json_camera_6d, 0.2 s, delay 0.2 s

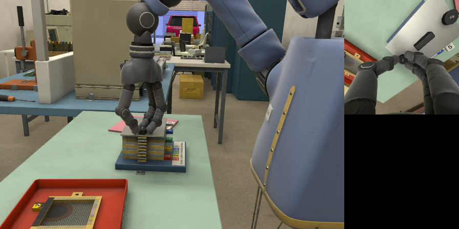R -81 29 791, -4 96 29, 77 -15 62, 12, tips 0 -17 175, 15 16 177, -15 19 177. Base. Camera 379, 3 -96 -29
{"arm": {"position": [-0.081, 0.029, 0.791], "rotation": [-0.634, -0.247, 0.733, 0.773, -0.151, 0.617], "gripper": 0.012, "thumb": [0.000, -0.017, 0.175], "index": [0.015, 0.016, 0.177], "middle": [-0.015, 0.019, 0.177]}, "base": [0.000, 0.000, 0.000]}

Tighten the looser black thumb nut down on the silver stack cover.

{"arm": {"position": [-0.081, 0.029, 0.793], "rotation": [0.066, -0.284, 0.956, 0.997, 0.054, -0.053], "gripper": 0.000, "thumb": [0.000, 0.004, 0.164], "index": [0.015, -0.001, 0.169], "middle": [-0.015, -0.001, 0.169]}, "base": [0.000, 0.000, 0.000]}
